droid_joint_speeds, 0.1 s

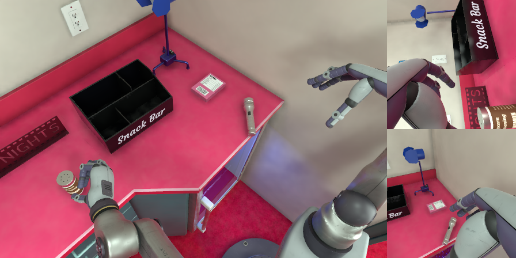R joints -74 -18 103 -56 109 123, 279 -243 377, 45 31 -84, 52 -85 -3, 106, tips 16 -12 136, 28 115 137, 5 116 138, -18 116 134. L joints -8 33 89 -52 -15 -34, 752 166 161, 86 15 -49, -29 93 -23, 49, tips 17 -2 137, 27 -100 138, 6 -37 98, -11 -30 88. Camera 364 262 851, 25 -49 -84, -87 -50 3

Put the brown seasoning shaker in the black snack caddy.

[0.01, 0.01, 0.00, 0.00, -0.01, 0.00, 0.00, 0.000, 0.000, 0.000, 0.000, 0.000, 0.000, 0.000, 0.000, 0.000, 0.000, 0.000, 0.000, 0.22, 0.29, -0.07, -0.18, -0.56, -0.57, 0.53, 0.000, 0.000, 0.000, 0.000, 0.000, 0.000, 0.000, 0.000, 0.000, 0.000, 0.000, 0.000]
